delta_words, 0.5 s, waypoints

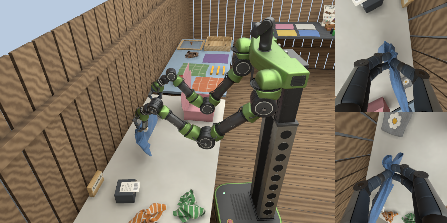R -163 972 1575, -29 95 7, 94 27 20, 0, tips 0 -7 142, 12 8 144, -12 8 144. L -244 973 1257, -29 95 7, -78 -28 55, 0, tips 0 6 141, 12 -8 144, -12 -7 144. Base. Camera 1299, -4 56 82, 100 7 0

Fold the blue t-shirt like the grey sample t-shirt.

R left 1 up 4 away 1 tipaway 0 open 1t500517491i500487494m500485493 L left 2 up 4 away 1 tipaway 0t500486493i500512494m500512495
